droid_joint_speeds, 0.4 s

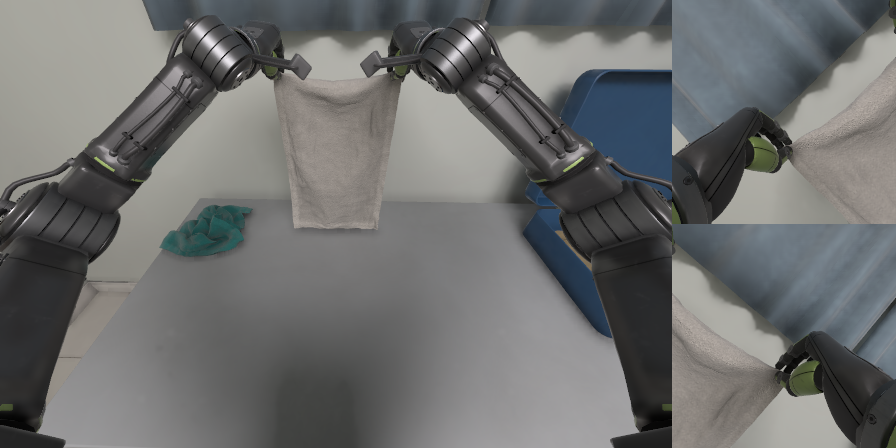R joints 90 28 -58 85 24 -62 46, 699 -122 1234, 74 2 -67, 67 10 74, 1, tips 16 43 123, 21 59 127, 3 58 126, -13 50 122, -28 52 109. L joints 89 26 -56 84 24 -62 41, 703 124 1232, 73 1 -68, -67 15 -72, 0, tips 16 -45 122, 20 -59 126, 4 -57 125, -12 -51 122, -27 -53 109. Torso joints 368. Base. Head 0 42. Camera 109 0 1343, 74 0 -67, 0 -100 0

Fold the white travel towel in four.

[-0.01, 0.21, 0.00, 0.56, 0.19, -0.46, 0.15, 1.00, 0.000, 0.000, 0.000, 0.000, 0.000, 0.000, 0.000, 0.000, 0.000, 0.000, 0.000, 0.000, 0.000, 0.000, 0.000, -0.02, 0.20, 0.00, 0.56, 0.17, -0.48, 0.17, 0.99, 0.000, 0.000, 0.000, 0.000, 0.000, 0.000, 0.000, 0.000, 0.000, 0.000, 0.000, 0.000, 0.000, 0.000, 0.000, 0.003, 0.000, 0.000, 0.000, 0.00, 0.00]
